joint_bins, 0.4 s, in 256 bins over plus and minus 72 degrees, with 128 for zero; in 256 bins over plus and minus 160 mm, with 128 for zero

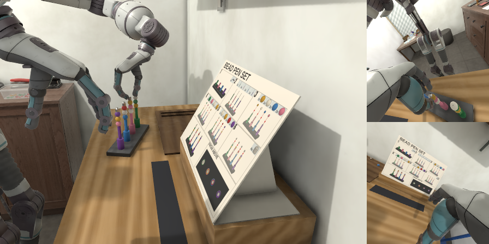R joints 67 85 -75 136 -136 60 -118, 489 -348 288, 0 0 -100, 100 0 0, 119, tips 21 -14 152, 30 130 154, 6 130 155. L joints 83 53 -97 103 115 -79 -100, 494 208 191, 0 0 -100, 80 59 0, 24, tips 22 -36 153, 34 -80 154, 9 -80 155. Torso joints 566. Base. Camera 720 -845 482, -1 93 -37, 100 1 -1

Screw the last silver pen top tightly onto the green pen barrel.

128 128 128 128 128 128 128 255 128 128 128 128 128 128 128 128 128 129 134 131 126 132 145 154 51 128 128 128 128 128 128 128 128 128 127 128 128 128
